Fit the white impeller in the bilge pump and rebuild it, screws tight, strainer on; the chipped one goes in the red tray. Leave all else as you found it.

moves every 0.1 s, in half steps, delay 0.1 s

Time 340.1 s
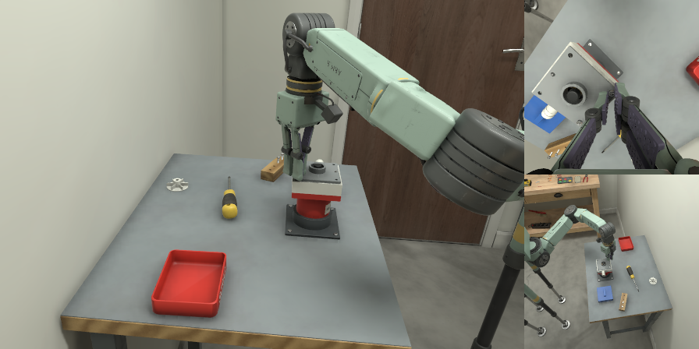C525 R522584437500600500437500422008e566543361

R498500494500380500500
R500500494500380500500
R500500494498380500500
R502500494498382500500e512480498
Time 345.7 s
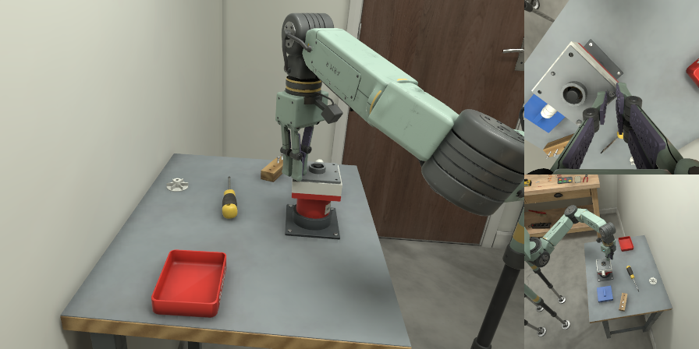C525 R522584437500600500422500437010e565546361

hold
R500498500500498500497
hold
hold
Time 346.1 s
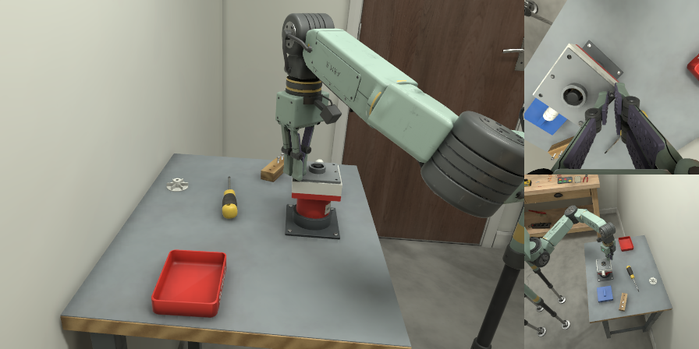C525 R522584437500600500421500439008e565547361

hold
hold
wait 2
R498496498498452500500
R496496496498402502500
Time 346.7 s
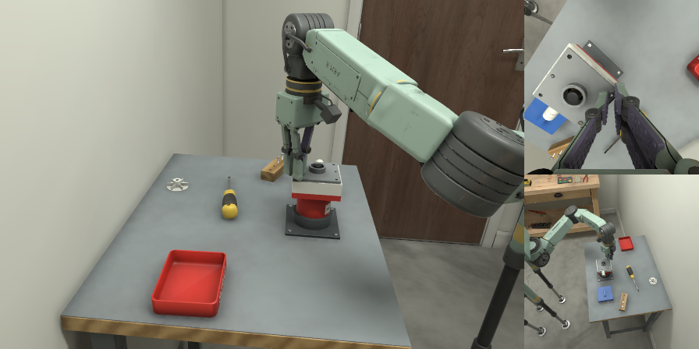C525 R522584437500600500421500439008e565547361

R498496494500382502500
R498496492500382502500
R500496492500378500500
R502496494500380500500e524452500
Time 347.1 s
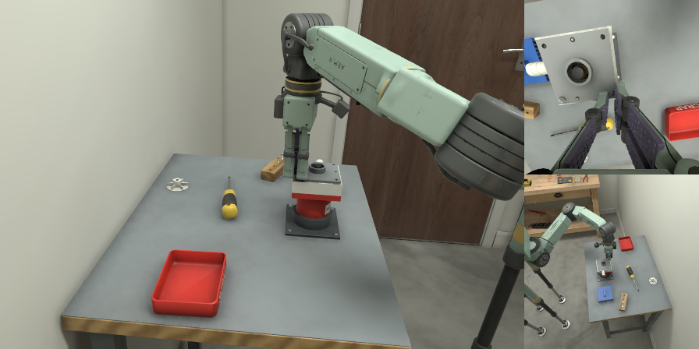C525 R522584436500600500488500401008e568540360

R502496494500382500500e520464500
R504496494500378500500e512484498
R504496496500382500500e502504496
R506496496498380502500e504496498
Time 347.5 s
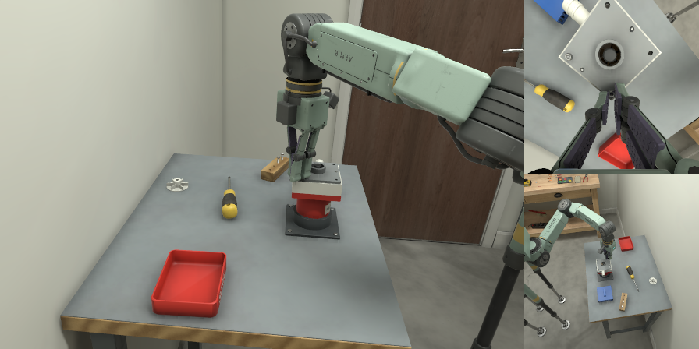C525 R522584434500600500578500437008e572534360

R506496498498382502500e502498498
R506496500500380500500e504494498
R506496502502380500500e500504498
R506496502500380502500e504494500
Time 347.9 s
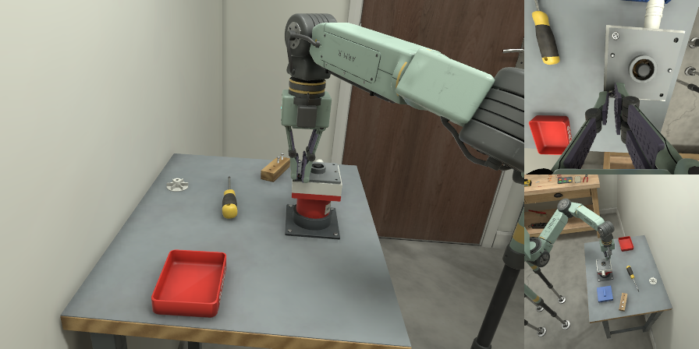C525 R523584434500600499600500509008e572533359

R504496504500380502500e500498502
R504496504500380500500e500496502
R502496506500380500500e498500502
R502496506500380502500e496504502
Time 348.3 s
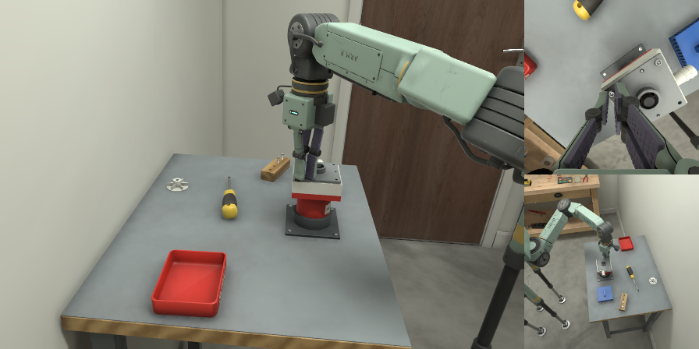C525 R525584435500600500556500583008e573533359

R500496506500380502500e498500502
R498496506500380502500e494502504
R496496506500380502500e498492506
R496496506500380502500e498498504
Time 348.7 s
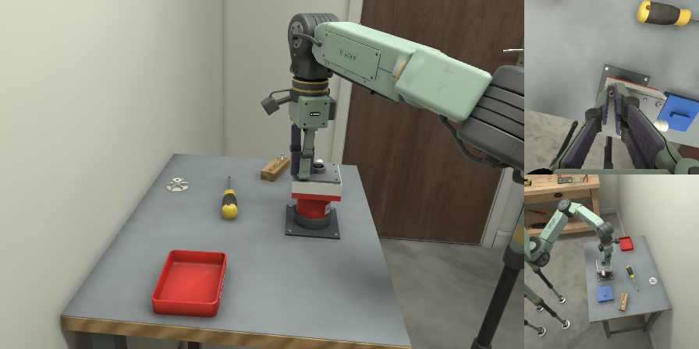C525 R525584436500600499471501596008e571534360

R494496504500380502500e498496506
R494496502500380502500e496502504
R494496502500378502500
R494496500500388502507e510470508
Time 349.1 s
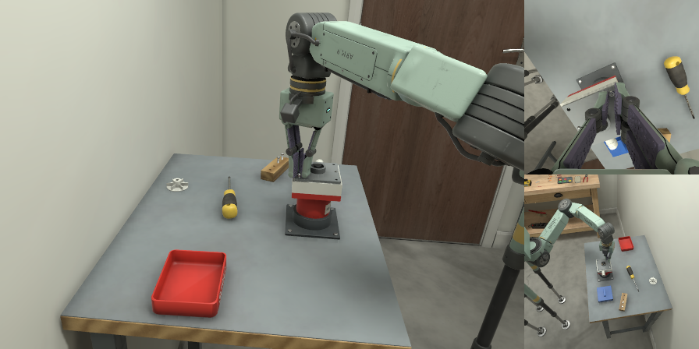C525 R524584437500600500404500527008e571532361

R496496500500430502500
R498498500500472500500
hold
R500502500500510500500
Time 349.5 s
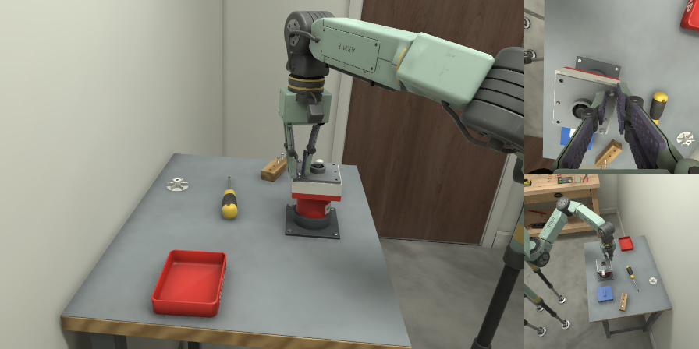C525 R523583437500600500401500485015e572529362

R504500500500552500500
R506500500500594500500
R506500498500616500500
R506500496500620500500e482550492
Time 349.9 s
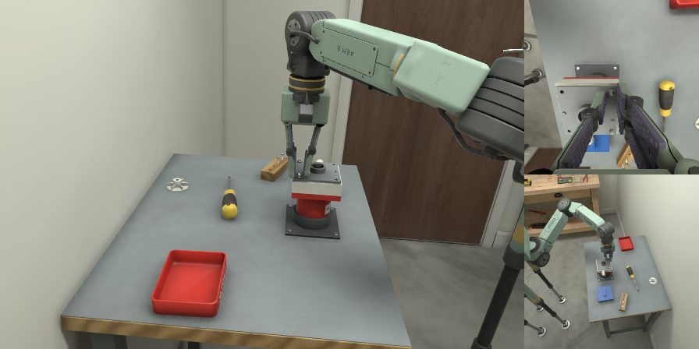C525 R524583437500600500405500531015e570535361

R506500496498620498500
R504502496498622498500
R502500494500622500500e500510496
R502500492500620500500e506500494
